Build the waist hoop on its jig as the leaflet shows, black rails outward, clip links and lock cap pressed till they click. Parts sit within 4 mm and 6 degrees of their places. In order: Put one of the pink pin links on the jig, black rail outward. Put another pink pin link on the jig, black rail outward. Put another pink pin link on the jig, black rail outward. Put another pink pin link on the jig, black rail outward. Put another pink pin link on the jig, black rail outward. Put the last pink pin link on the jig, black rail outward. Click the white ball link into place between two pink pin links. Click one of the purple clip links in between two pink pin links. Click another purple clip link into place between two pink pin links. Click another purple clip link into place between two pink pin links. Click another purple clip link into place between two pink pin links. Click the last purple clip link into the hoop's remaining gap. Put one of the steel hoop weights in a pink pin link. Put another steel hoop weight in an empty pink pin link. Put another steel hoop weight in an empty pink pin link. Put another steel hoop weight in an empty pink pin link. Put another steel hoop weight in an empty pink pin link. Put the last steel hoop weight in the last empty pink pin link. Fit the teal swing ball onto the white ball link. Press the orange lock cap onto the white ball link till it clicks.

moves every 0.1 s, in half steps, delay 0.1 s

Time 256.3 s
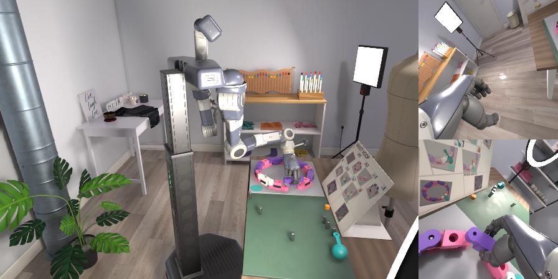C522 R598690566500600500507500400031t515522624i524568625m506568625r490543556l478542550e522640566 L510656717500600500409500458049t515485624i521421625m504421625r488421622l472419609e490644645

hold
hold
hold
R498500496
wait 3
R498504498
R498510500500498500500
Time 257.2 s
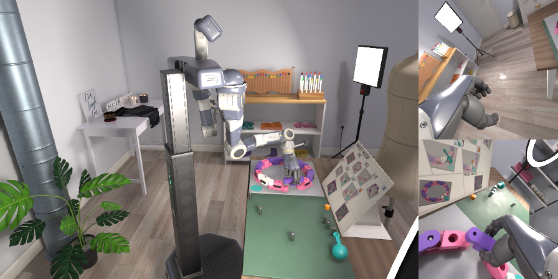C522 R598690566500600500507500400031t515522624i524568625m506568625r490543556l478542550e522640566 L510656717500600500409500458049t515485624i521421625m504421625r488421622l472419609e490644645

R498514498
R498514498
R498514498
R498514498
R498508498
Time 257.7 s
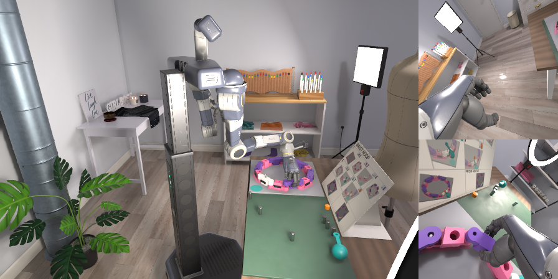C522 R598694566500600500508500400031t515522624i524568625m506568625r490543556l478542550e522640566 L510656717500600500409500458049t515485624i521421625m504421625r488421622l472419609e490644645

hold
hold
R500504498t504539484i498480493m499482492l500500501
R500508498t506546479i497476491m499478490
R498510498t506547478i497474491m499477490
R498512498
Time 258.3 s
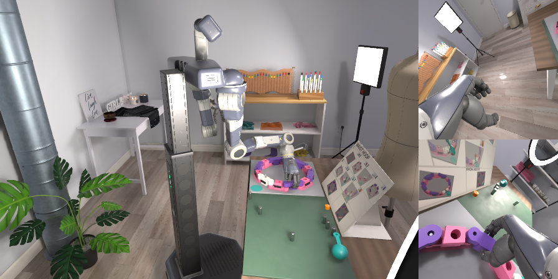C522 R598696566500600500508500400030t515523624i524568625m507568625r490543556l478542551e522640566 L510656717500600500409500458049t515485624i521421625m504421625r488421622l472419609e490644645

R498516498t506547477m498476489l501500500
R498524498
R500534498
R500540498
R498540498502498502500
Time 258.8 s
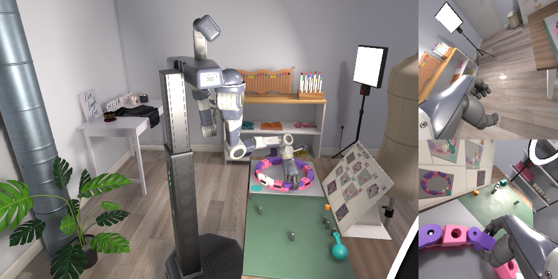C522 R598697566501600499507499400030t515523624i526568626m507568625r490543556l478542551e523640566 L509656717500600500409500458049t515485624i521421625m504421625r488421622l472419609e490644645

hold
hold
R498526498
R498516498t506547478i494474490m498478491
R498508498e498498506
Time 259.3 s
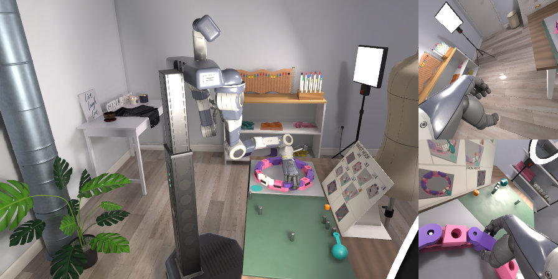C522 R598698566501600500508500400030t515522624i526567625m507568624r490543556l478542551e523640565 L509656717500600500409500458049t515485624i521421625m504421625r488421622l472419609e490644645

R498500500
R496494500
R494490498
R496490498
hold
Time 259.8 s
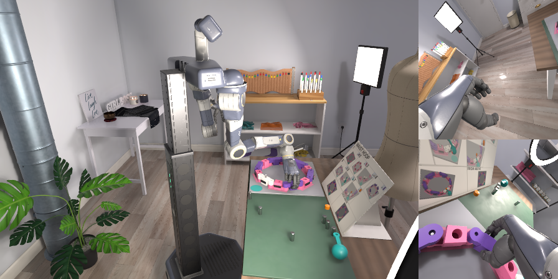C522 R598696566500600500509500400030t513522624i521568625m504568624r490543556l478542551e522640566 L510656717500600500409500458049t515485624i521421625m504421625r488421622l472419609e490644646

hold
hold
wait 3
R498504498t503526493i500486496m501488496
R498508498t499500500i500499500m500499500
R498506498t500499500i500501500m500501500
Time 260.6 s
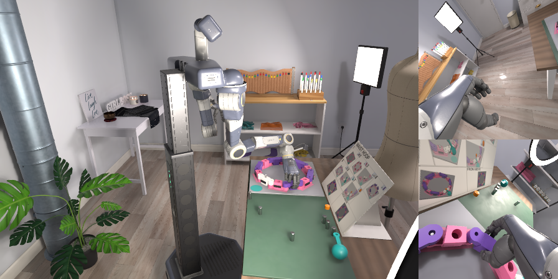C522 R598697566500600500509500400031t513522624i522568626m504568625r490543556l478542551e522640566 L510656717500600500409500458049t515485624i521421625m504421625r488421622l472419609e490644645

Rt500498500i499503500m499503500
R496502500t500498499i499504500m499504500
Rt501493499i500508500m500508500r500499502l500499501
R498498498t501496500i501506500m502507500r500497503l501498505
R500490498t502499501i502503500m502503501r500498506l500499503
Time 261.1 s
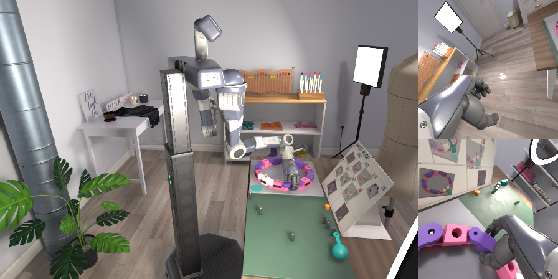C522 R598697566500600500508500400045t513515623i521575626m503575625r490542557l478541552e522640566 L510656717500600500409500458049t515485624i521421625m504421625r488421622l472419609e490644645

R500472498t501502501m502500501r500499504l501498503
R500452494m501499500l501498503
R503434478500494500500i501500500r500500502
R507428454500488500500r500500502l500500502
R515452417500480500500r500500502l500500502
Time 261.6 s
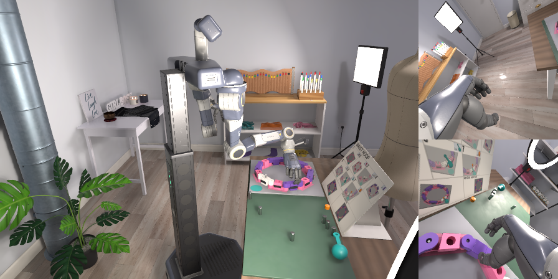C522 R599685563500600500511500401045t515516624i523576626m506576625r490540563l479538557e521640565 L510656717500600500409500458049t515485624i521421625m504421625r488421622l472419609e490644645

R523482385500472500500t500501500r500500502
R526498371500466500500r500500502
R526500371500466500500r500500502l500501501
R526500371500466498500
R526500371500466498500
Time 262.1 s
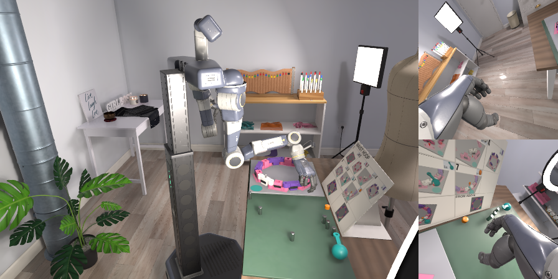C522 R605681532499600500538501408044t515517624i524576626m506576625r490540566l479539559e518644550 L510656717500600500409500458049t515485624i521421625m504421625r488421622l472419609e490644645

R526500371500466498500
R526500371500466498500e529498518
R526500373500466498500
R526504377500468498500
R525508387498472498500
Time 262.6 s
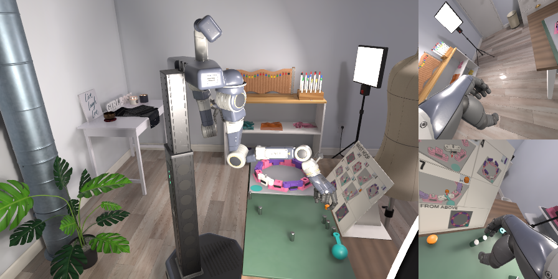C522 R612681498499600501566501425044t515517624i524576626m506576625r490540566l479539560e524644551 L510656717500600500409500458049t515485624i521421625m504421625r488421622l472419609e490644646

R520514405498476498500
R512524441500484496500
R506532472
R503522492498498498500
R500506500
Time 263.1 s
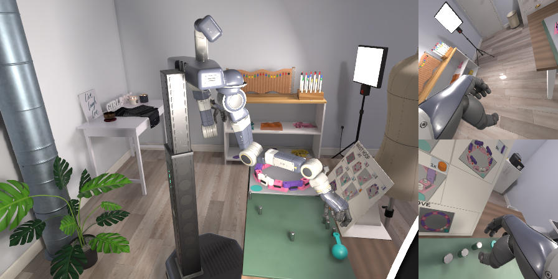C522 R616687480500600501577501436044t515517624i524576626m506576625r490540566l479539560e540641549 L510656717500600500409500458049t515485624i521421625m504421625r488421622l472419609e490644646

hold
hold
hold
hold
R498500500
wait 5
R498508502t500505500i500494500m500495500
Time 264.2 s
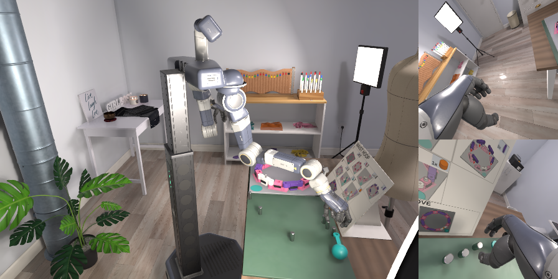C522 R616687480500600500577500436044t515517624i524576626m506576625r490540566l479539560e539641549 L510656717500600500409500458049t515485624i521421625m504421625r488421622l472419609e490644646

R496520502502500502500
R496528500t500505500i500494500m500495500
R498532498500500500500t500504500m500496500
R498528500t501509498i499494499m500496499r500500499l500500499
R498520500t500502500i500499500m500499500r499500500l500499500
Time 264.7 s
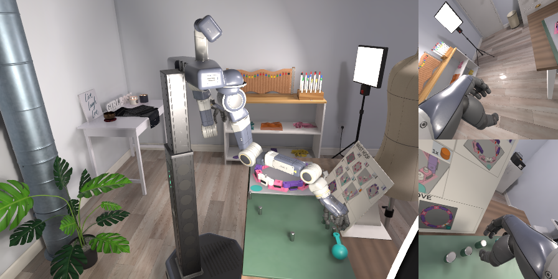C522 R616693481499600501577501436032t515523624i524569626m506570625r490540566l479539560e539641549 L510656717500600500409500458049t515485624i521421625m504421625r488421622l472419609e490644646

R500510500
hold
Ri500501500
R498500500r501500500l501500500
Rt500504500i500494500m500496500
R498502500t500505500
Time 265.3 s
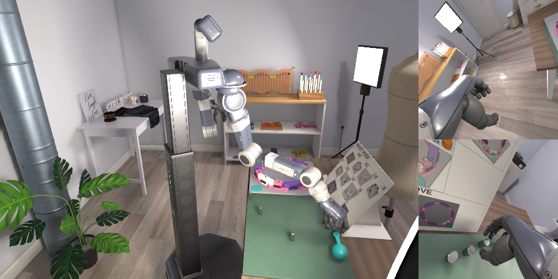C522 R616696481500600500577501436029t515525624i524568626m506569625r490540566l479539560e538642548 L510656717500600500409500458049t515485624i521421625m504421625r488421622l472419609e490644646

R498504500t500505500i500494500m501496500
Rt500505500i500493500m501496500
Rt500504500i500494500m500496500
Rt500505500i500493499m500495500
Rt500500499i500498499m500495500
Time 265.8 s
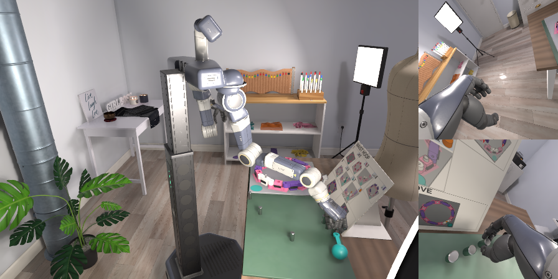C522 R616697481500600501577501436014t515532625i524559626m506562625r491540566l479539560e538642548 L510656717500600500409500458049t515485624i521421625m504421625r488421622l472419609e490644646

Rt500500499m500495500
Rt501506499i499497499m500500499
Rt501512498i499494499m500499499r500500498l500501498
Rt501514496i499493498m500498498r500500497l501500497
Rt501512497m499496498l501500497
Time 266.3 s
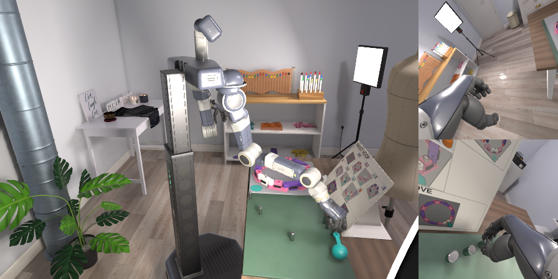C522 R616697481500600501577501436011t515533625i524557626m507560625r491540565l479539559e538642548 L510656717500600500409500458049t515485624i521421625m504421625r488421622l472419609e490644646

Rm499494498r500500497l501500497
Rr499500497
Rt502511497i498494498l500500498
R498496500m500494497r500500497l500500498
R498476500l500500498
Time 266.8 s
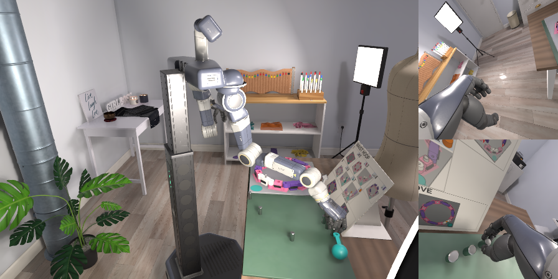C522 R616697481499600501577501436009t514534624i524556626m506560625r490540561l479539555e538642548 L510656717500600500409500458049t515485624i521421625m504421625r488421622l472419609e490644646

R500450500r500501497l500501498
R502422504
R501406516500496500500t502512496i498493498l500501499
R504426558500486500500t503514495m500494497r500501499l500501499e487500515
R509458603500474500500t503515495i498492497m500493497
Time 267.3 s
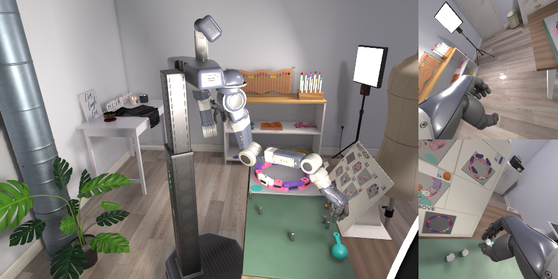C522 R617679484500600500578500438009t514534624i524556626m506560625r490541557l479540552e539641549 L510656717500600500409500458049t515485624i521421625m504421625r488421622l472419609e490644646

R512482623500470500500r500501499l500501499
R512494629502470500500r499501499
R514500631502468500500
R514500629502468500500
R514498629502468500500
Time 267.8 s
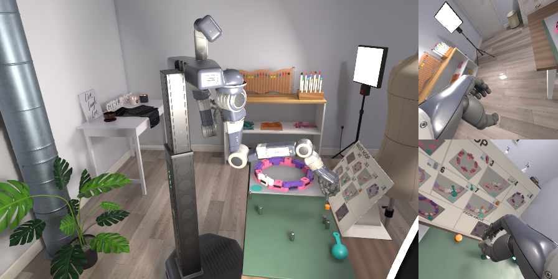C522 R621676518500600500593500462009t515534624i524556626m506560625r490542556l478542551e525644550 L510656717500600500409500458049t515485624i521421625m504421625r488421622l472419609e490644645

R512500629500468500500
R512500629500470500500
R514498629502470500500
R514496629502468500500e516494533
R514498627502468500500
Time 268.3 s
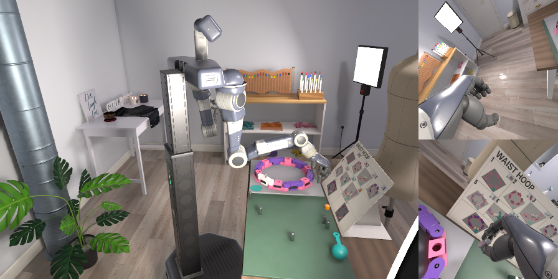C522 R625676554500600500600500490009t515534624i524556626m506560625r490542556l478542551e523644551 L510656717500600500409500458049t515485624i521421625m504421625r488421622l472419609e490644645

R514498627502468500500
R514498627500470500500
R512498629500470500500
R512498625502470498500
R511504611502472498500
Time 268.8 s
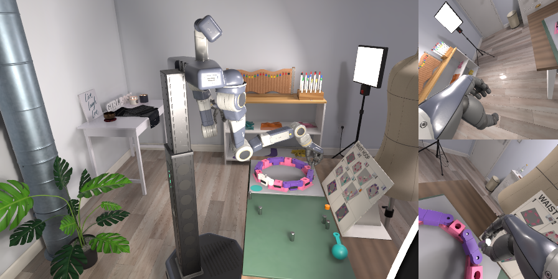C522 R629676589499600500598501520009t515534624i524556626m506560625r490542556l478542551e530641561 L510656717500600500409500458049t515485624i521421625m504421625r488421622l472419609e490644646

R510510593500476500500
R506522557500486500500
R502528524502494498500
R500520504
hold
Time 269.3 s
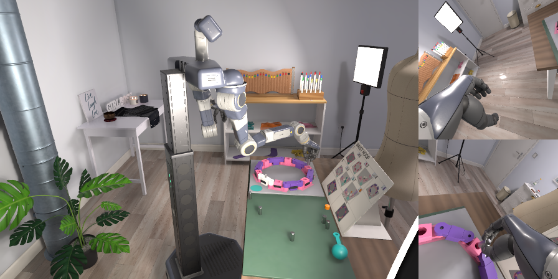C522 R631681607500600500594500535009t515534624i524556626m506560625r490542556l478542551e535637568 L510656717500600500409500458049t515485624i521421625m504421625r488421622l472419609e490644646

hold
hold
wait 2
R498498496
Rt502514496r500501499
hold
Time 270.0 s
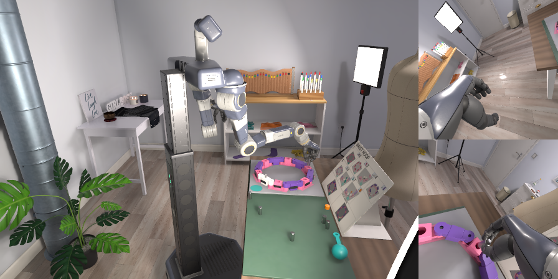C522 R631681607500600500594500534009t515534624i524556626m506560625r490542556l478542551e535637568 L510656717500600500409500458049t515485624i521421625m504421625r488421622l472419609e490644646

hold
hold
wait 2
R498506498
R498512500
R498514500
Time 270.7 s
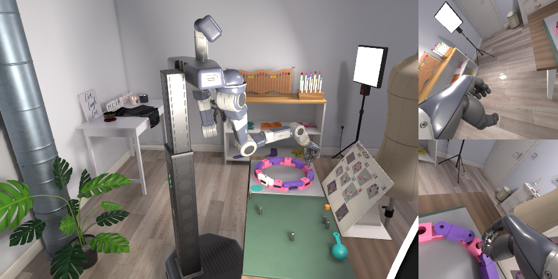C522 R631683607500600500594500534009t514534624i524556626m506560625r490543556l478542551e535637568 L510656717500600500409500458049t515485624i521421625m504421625r488421622l472419609e490644646

R498510498
R498510498
R498510498
hold
hold
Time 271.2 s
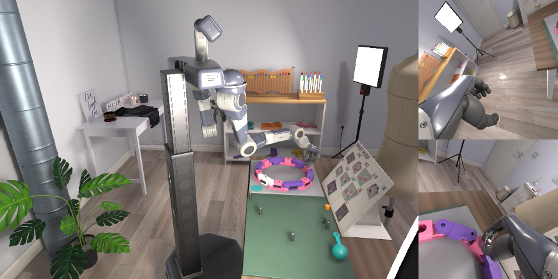C522 R631686607500600500594500534009t514534624i524556626m506560625r490543556l478542551e535637567 L510656717500600500409500458049t515485624i521421625m504421625r488421622l472419609e490644646

hold
R498508498
R498516498
R498518498
R500514498
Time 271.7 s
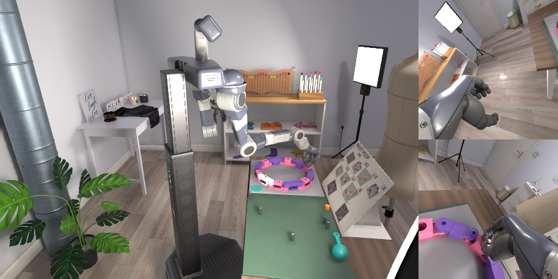C522 R631688607500600500594500534009t514534624i524556626m506560625r490543556l478542551e535638567 L510656717500600500409500458049t515485624i521421625m504421625r488421622l472419609e490644646

hold
hold
hold
hold
R498502498t501510497i498494498m500494498
R498504498t500504499i499498499m500498499
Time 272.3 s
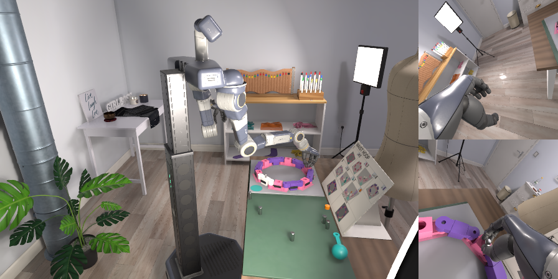C522 R631690607500600500594500534009t514534624i524556626m506560625r490543556l478542551e535638567 L510656717500600500409500458049t515485624i521421625m504421625r488421622l472419609e490644646

Rt500499500i500501500m500501500
R498502498t500498500i500502500m500502500
Rt501497500i500504500m500503500
Rt501497500i500505500m500504500
R498500498t501493500i501514500m500510500r500498504l500499504
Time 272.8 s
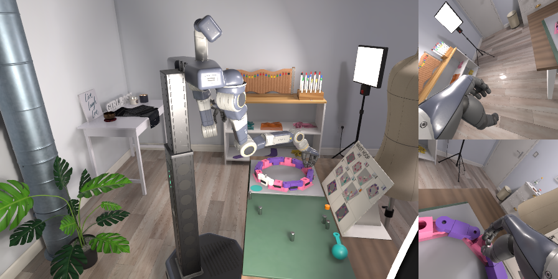C522 R631690607500600501594500534014t514531625i524557625m506562625r490543556l478542551e535638567 L510656717500600500409500458049t515485624i521421625m504421625r488421622l472419609e490644646

R500492498t500495500i500515500m500511500r500499504l500499503
R500474496i500513500r500498507l501498506e499496510
R499454488500502500500i500503500m500499500l500499503
R491452455500506500500i500497500m500496500r500500503l500500503
R485460417500512500500r500500502l500500502
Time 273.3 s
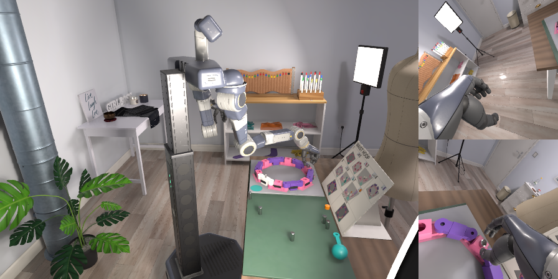C522 R631685606500600500594500534033t515525625i524573625m506573625r490540563l478539557e534637568 L510656717500600500409500458049t515485624i521421625m504421625r488421622l472419609e490644646

R481478389500516502500r500500502l501499502
R480492372500518502500r500500502l501500501
R480500366500518500500l501500501
R478500368500518500500r500500501
R478500368500520502500
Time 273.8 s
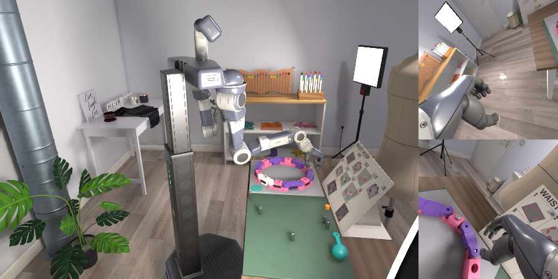C522 R626680577500600500598500520029t515525625i524569625m506569625r490541565l479539559e526643556 L510656717500600500409500458049t515485624i521421625m504421625r488421622l472419609e490644646

R478500370500520500500
R478500370500518500500
R478500368500518500500
R480500368500518500500
R480500368498518502500
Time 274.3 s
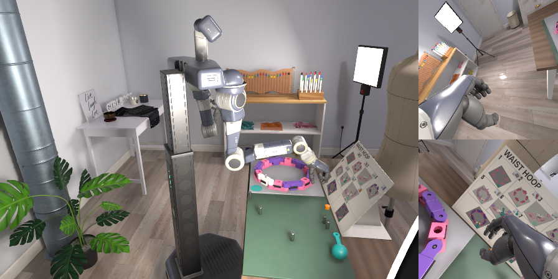C522 R621680541500600501600500502029t515525625i524569625m506569625r490540566l479539559e519645546 L510656717500600500409500458049t515485624i521421625m504421625r488421622l472419609e490644646

R478498370498520502500
R478500374500520500500e529496514
R481510387500516500500
R486522409498512500500
R490530443498508500500
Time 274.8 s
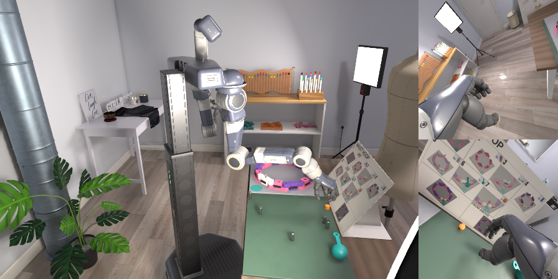C522 R615681507499600501599501485029t515525625i524569625m506569625r490540566l479539559e525645547 L510656717500600500409500458049t515485624i521421625m504421625r488421622l472419609e490644646

R493534478
R496522494
hold
hold
hold
